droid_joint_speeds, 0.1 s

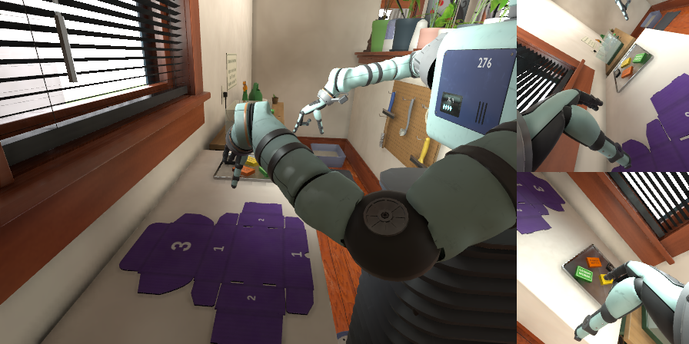R joints -45 78 34 130 76 -54 43, 322 -446 171, 0 0 -100, 100 0 0, 60, tips 13 -11 103, 13 88 104, 5 37 63. L joints 57 23 -46 88 70 -60 0, 537 -66 163, 27 -17 -95, -29 92 -25, 81, tips 13 10 103, 18 -89 104, 3 -90 105. Torso joints 257. Base. Camera 433 537 424, 6 -92 -40, -100 -8 2

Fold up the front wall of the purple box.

[0.04, 0.01, -0.10, -0.02, -0.06, 0.03, 0.01, 0.26, 0.000, 0.000, 0.000, 0.000, 0.000, 0.000, 0.000, 0.000, 0.000, -0.29, 0.11, 0.21, -0.21, 0.85, -0.77, -0.40, 0.00, 0.000, 0.000, 0.000, 0.000, 0.000, 0.000, 0.000, 0.000, 0.000, 0.015, 0.000, 0.000, 0.00]
